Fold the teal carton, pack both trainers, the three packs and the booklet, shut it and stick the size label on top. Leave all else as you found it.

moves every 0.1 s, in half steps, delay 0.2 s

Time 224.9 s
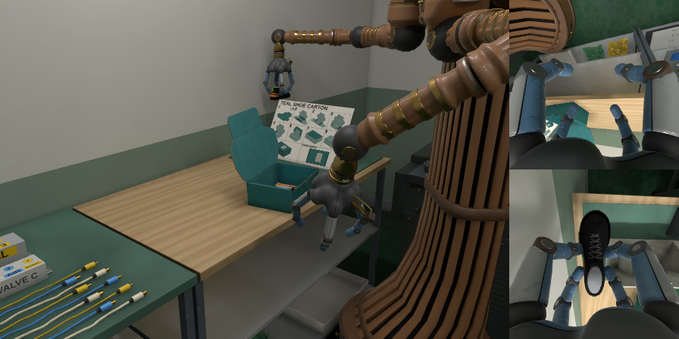C519 R531582819500600500513500401056t500461677i533504676m504536678r463496678e630514784 L546627504490592538481536409109t500564679i564500679m500436679r435500679e629500441

R519458428500518500500
R520476408498524499500e530494503
R522490396498528499500e526496503
R523500390498528499500e524502502
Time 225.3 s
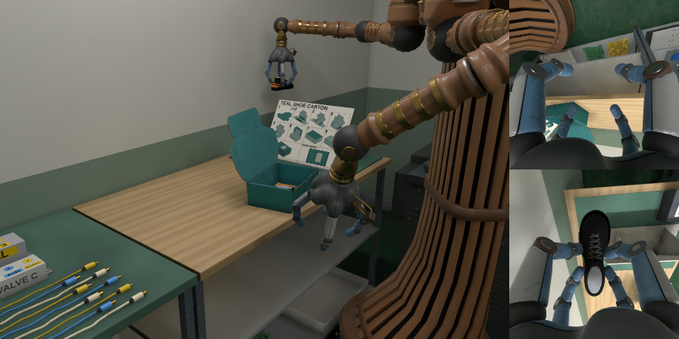C519 R534570806500600501501501400056t500461677i533504676m504536678r463496678e635508784 L546626504490592538481536409109t500564679i564500679m500436679r435500679e629500441

R525506386497526501500e524510502
R525504386496526500500e516506500
R525502386496526498500e504506500
R525502386496526498500e500506500
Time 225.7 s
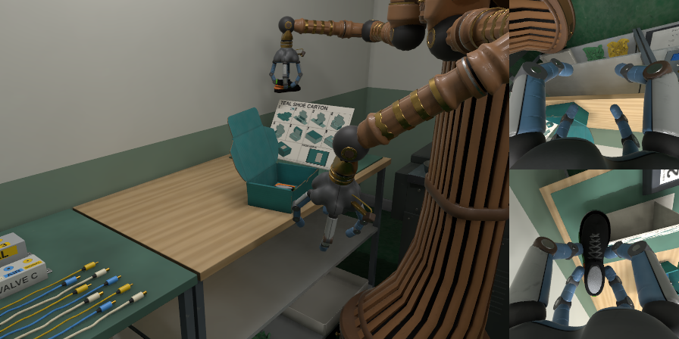C519 R539570782499600501480501402055t500461677i533504676m504536678r463495678e643508785 L546626504490592538481536409109t500564679i564500679m500436679r435500679e629500441

R523502387498528499500e497502501
R524502388498528499500e487502500
R525504386496526500500e480504498
R524504385496526500500e475506500
